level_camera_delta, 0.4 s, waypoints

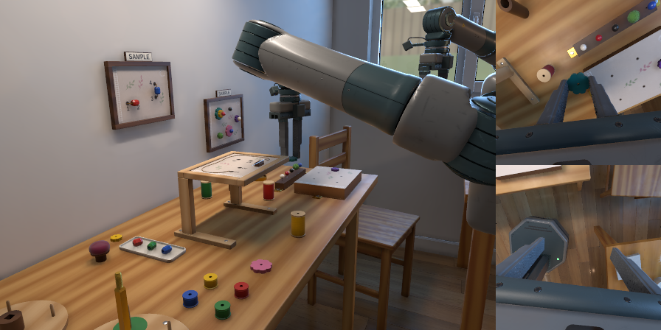R 563 133 1141, 0 100 0, 72 0 70, 128. L 123 256 1095, 0 100 -1, 78 1 62, 40. Base. Camera 380, -1 25 97, 100 3 0

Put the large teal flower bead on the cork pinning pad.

R500500500500500500500 L578552534501498500490 B500500500
